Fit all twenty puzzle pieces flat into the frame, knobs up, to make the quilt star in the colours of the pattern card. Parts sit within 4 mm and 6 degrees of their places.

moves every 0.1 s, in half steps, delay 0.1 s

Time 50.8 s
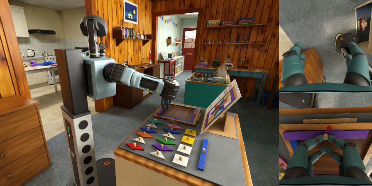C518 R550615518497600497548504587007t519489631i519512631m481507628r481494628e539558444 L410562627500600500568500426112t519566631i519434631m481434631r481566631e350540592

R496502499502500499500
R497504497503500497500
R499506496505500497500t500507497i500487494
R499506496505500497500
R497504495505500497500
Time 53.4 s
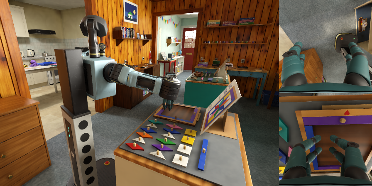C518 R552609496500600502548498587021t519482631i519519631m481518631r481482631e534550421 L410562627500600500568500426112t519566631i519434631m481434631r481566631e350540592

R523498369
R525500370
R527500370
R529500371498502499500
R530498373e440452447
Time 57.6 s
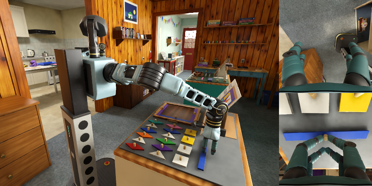C518 R580618399500600500549500587007t519489630i519512630m481506629r481494629e511531395 L410562627500600500568500426112t519566631i519434631m481434631r481566631e350540592

R488452505500504500500
R463436521500512500500e457476477
R439436539500524500500e443462475
R426454568502534501500e445462480
R430474592502538501500e465472490
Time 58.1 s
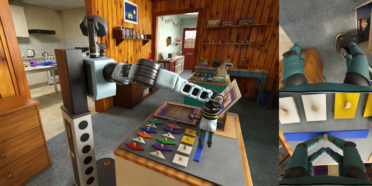C518 R573608404501600499558500582007t519489630i519512630m481506629r481494629e501524391 L410562626500600500568500426112t519566631i519434631m481434631r481566631e350540592

R449488612501542502500
R469496622501542502500
R488500628501544502500
R500500631502544501500
R508500631502544501500
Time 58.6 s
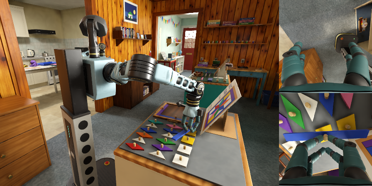C518 R565605430500600499581501559007t519489630i519512630m481506629r481494629e506525393 L410562627500600500568500426112t519566631i519434631m481434631r481566631e350540592

R512500631502542501500
R515500629502542501500
R515498627502542499500
R515498627502542499500
R513498629501542498500
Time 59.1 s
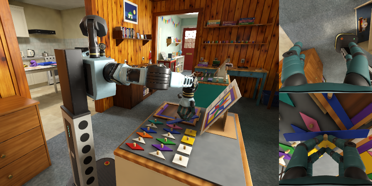C518 R569605460499600500596501528007t519489630i519512630m481506629r481494629e523538404 L410562627500600500568500426112t519566631i519434631m481434631r481566631e350540592

R513500629501542498500
R515498629501542498500
R515498629501542498500
R513498629501542498500e543542612
R513500627501542498500
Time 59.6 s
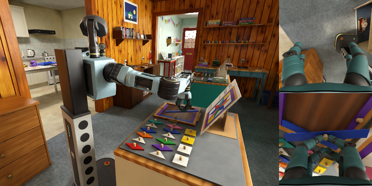C518 R574605490499600500600501495007t519489630i519512630m481506629r481494629e536552427 L410562627500600500568500426112t519566631i519434631m481434631r481566631e350540592

R515498627501540498500
R515500627501540498500
R514502625501540496500
R513510614501536496500
R512518597501532496500
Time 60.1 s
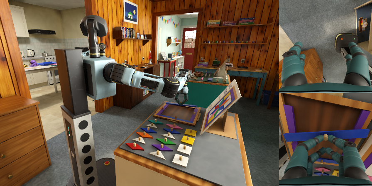C518 R578606519499600499593501463007t519489630i519512630m481506629r481494629e540557456 L410562627500600500568500426112t519566631i519434631m481434631r481566631e350540592

R508530567501522496500
R505536539501514496500
R504526514
hold
R501504496
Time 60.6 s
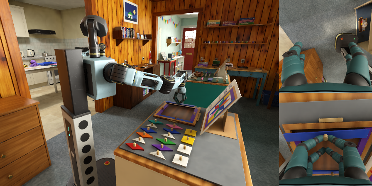C518 R579612532499600499587500450007t519489630i519512630m481506629r481494629e538558468 L410562627500600500568500426112t519566631i519434631m481434631r481566631e350540592

hold
hold
hold
hold
R501498496
hold
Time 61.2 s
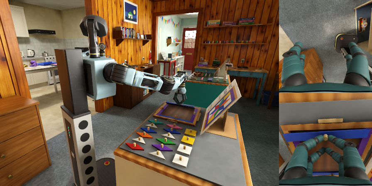C518 R580612532500600500587500451007t519489630i519512630m481506629r481494629e538558467 L410562627500600500568500426112t519566631i519434631m481434631r481566631e350540592

hold
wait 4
R499506496505502506500
R500510494508504509500
R500514494
R501512496503502503500
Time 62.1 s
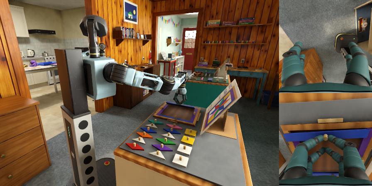C518 R580614531497600502586504449007t519489630i519512630m481506629r481494629e538559466 L410562627500600500568500426112t519566631i519434631m481434631r481566631e350540592

R502510499
R504506501
R504502501
R506500500
R502502499
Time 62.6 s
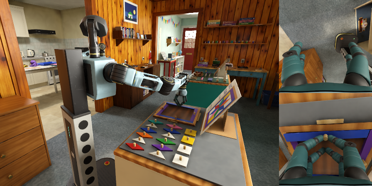C518 R581616532496600503586505449007t519489630i519512630m481506629r481494629e537559468 L410562627500600500568500426112t519566631i519434631m481434631r481566631e350540592

R501504498499500496500
R499504498498500493500
R498504499498500493500
R498504499
R499504498499500498500t500506498i500491497m500494498r500506498
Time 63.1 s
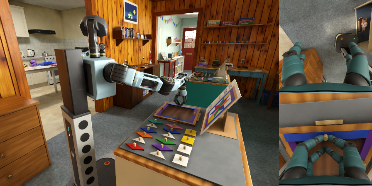C518 R581617532500600502586501449007t519489630i519512630m481506629r481494629e537560468 L410562627500600500568500426112t519566631i519434631m481434631r481566631e350540592

Rt500502499i500497499m500498499r500502499
Rt500499500i500501500m500501500r500499500
R499500498t500497500i500503500m500503500r500497500
Rt500495500i500505500m500505500r500495500
Rt500494500i500506500m500508501r500492501
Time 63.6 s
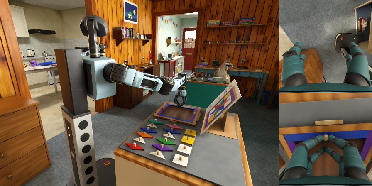C518 R581617532500600501586500449012t519486631i519514631m481508629r481492629e537560468 L410562627500600500568500426112t519566631i519434631m481434631r481566631e350540592

Rt500496500i500504500m500508501r500492501
Rm500507501r500493501
hold
Rm500503501
hold
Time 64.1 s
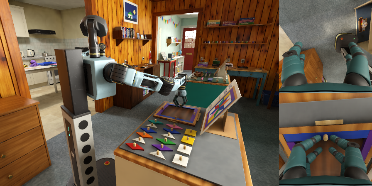C518 R581617532500600501586500449021t519482631i519519631m481518631r481482631e537560468 L410562627500600500568500426112t519566631i519434631m481434631r481566631e350540592

hold
R499480498
R499460498
R499440498e509472498
R499434498
R499450498
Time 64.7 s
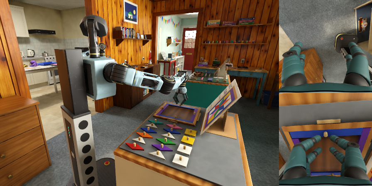C518 R581608532501600501586500449021t519482631i519519631m481518631r481482631e539556466 L410562627500600500568500426112t519566631i519434631m481434631r481566631e350540592

hold
hold
hold
hold
B503503494
B507508484
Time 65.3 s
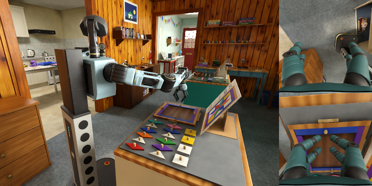C518 R581605531500600501586500449021t519482631i519519631m481518631r481482631e539555466 L410562627500600500568500426112t519566631i519434631m481434631r481566631e350540593

B513514473
B518519463
B523524452
B527528443
B531532437
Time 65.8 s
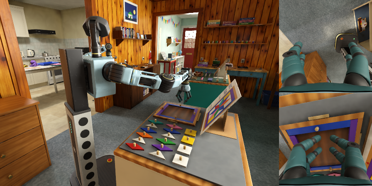C518 R586605523500600501578500438021t519482631i519519631m481518631r481482631e535555464 L430562640500600500557500418112t519566631i519434631m481434631r481566631e369540618

B534535431
B536536426
B537537423
B538538422
B538538423
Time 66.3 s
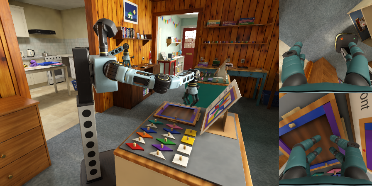C518 R593605503501600501558500419021t519482631i519519631m481518631r481482631e528555460 L476562660500600500532500405112t519566631i519434631m481434631r481566631e412540655

B537536426
B535534430
B532532435
B528529442
R497498497 B523524451
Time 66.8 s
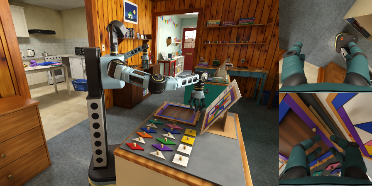C518 R596605483501600501534500406021t519482631i519519631m481518631r481482631e521555459 L524562665499600500506500400112t519566631i519434631m481434631r481566631e459540677

B518520460
B514515470
B509509482
B503504493
hold
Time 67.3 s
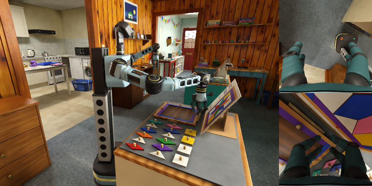C518 R595605474501600501523500403021t519482631i519519631m481518631r481482631e519555459 L545562663499600500494500400112t519566631i519434631m481434631r481566631e478540682

hold
hold
hold
hold
hold
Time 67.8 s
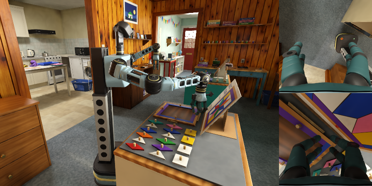C518 R595605474501600501523500403021t519482631i519519631m481518631r481482631e519555459 L544562663500600500494500400112t519566631i519434631m481434631r481566631e478540682

hold
R481500478500504500500
R465502457500508500500
R447504431500512500500
R436506417500514500500
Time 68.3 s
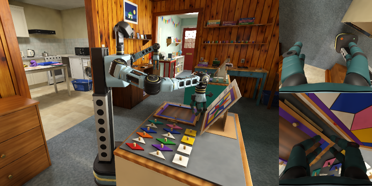C518 R591605470501600500520500402021t519482631i519519631m481518631r481482631e513556453 L544562663500600500494500400112t519566631i519434631m481434631r481566631e478540682

R429510407499516502500
R429512407501518502500
R433514414501516502500
R442516425501514502500
R455518441499512502500
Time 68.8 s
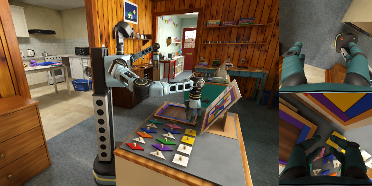C518 R575608450501600500508500400021t519482631i519519631m481518631r481482631e498556439 L544562663500600500494500400112t519566631i519434631m481434631r481566631e478540682

R467518457
R480512476
R491504489500502500500
hold
hold
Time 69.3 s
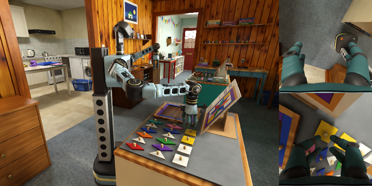C518 R570611443500600500503500400021t519482631i519519631m481518631r481482631e493556437 L544562663500600500494500400112t519566631i519434631m481434631r481566631e478540682

hold
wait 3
R498516501
R496532501t500504501i500496501m500495500r500504501
R496540501
R498534499t500504500i500496500m500495500r500504500
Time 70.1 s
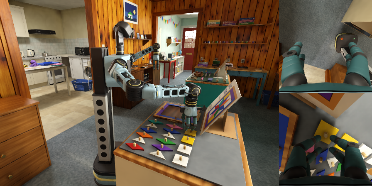C518 R569616443500600500503500400016t519484631i519516631m481515631r481484631e493557437 L544562663500600500494500400112t519566631i519434631m481434631r481566631e478540682

R498522499t500505500i500495500m500495500r500505500
Rt500504498i500494498m500495498r500506498
Rt500503500i500497500m500498500r500503500
Rt500503498i500496498m500496498r500504498
Rt500506498i500491496m500492497r500507497
